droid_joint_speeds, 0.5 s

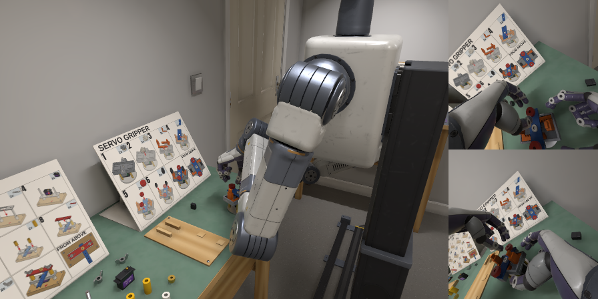R joints -33 28 -26 114 14 6 73, 322 -57 59, 29 92 -26, 95 -30 1, 67, tips 15 5 124, 23 88 125, 6 87 125, -10 40 66, -21 39 59. L joints 13 10 -59 124 -15 -102 53, 371 -13 104, 0 0 -100, -100 4 0, 27, tips 15 -26 124, 24 -67 125, 6 -68 125, -10 -40 66, -22 -39 60. Torso joints 826. Base. Camera -71 757 596, 48 -78 -39, -86 -52 -1

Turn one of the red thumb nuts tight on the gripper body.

[0.04, -0.05, -0.03, -0.04, -0.01, -0.01, -0.02, 0.39, 0.000, 0.008, 0.000, 0.000, -0.004, 0.000, 0.000, -0.004, 0.000, 0.000, 0.000, 0.000, 0.000, 0.000, 0.000, -0.03, 0.02, 0.00, -0.04, -0.01, 0.07, 0.02, 0.72, 0.000, 0.000, 0.000, 0.000, 0.000, 0.000, 0.000, 0.000, 0.000, 0.000, 0.000, 0.000, 0.000, 0.000, 0.000, 0.000, 0.000, 0.000, 0.000]
